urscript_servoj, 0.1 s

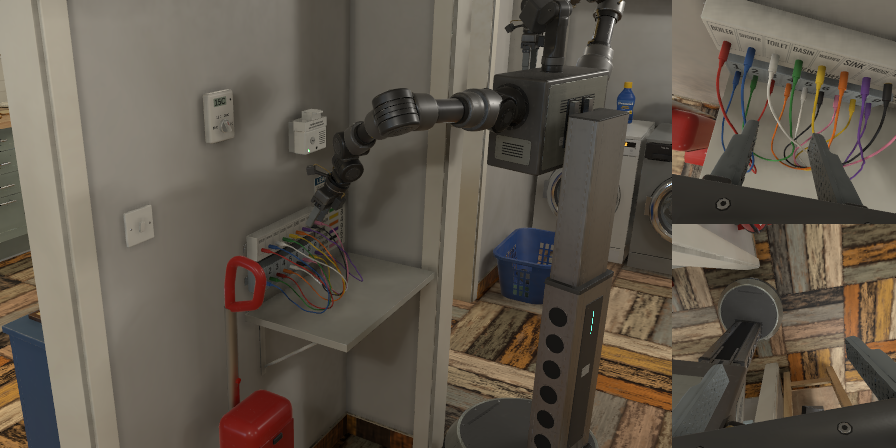R joints -8 142 63 134 -65 64 165, 281 -250 665, 0 0 -100, 34 -94 0, 110. L joints 12 98 -41 114 -34 -21 120, 417 606 289, 49 15 -86, 28 -96 0, 47. Torso joints 930. Base. Camera -1040 1891 966, 69 -64 -34, -68 -73 0
servoj([-0.1368, 2.4746, 1.0989, 2.3384, -1.1305, 1.1110, 2.8765]) # right
rq_move(0) # right
servoj([0.2129, 1.7137, -0.7182, 1.9981, -0.5935, -0.3722, 2.0907]) # left
rq_move(145) # left
set_torso([0.930])
set_base([0.000, 0.000, 0.0000])

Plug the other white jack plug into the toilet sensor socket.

servoj([-0.1366, 2.4734, 1.0990, 2.3389, -1.1303, 1.1106, 2.8768]) # right
servoj([0.2327, 1.8089, -0.7346, 2.1266, -0.6523, -0.3503, 2.2041]) # left
rq_move(138) # left
set_base([0.000, 0.000, 0.0004])
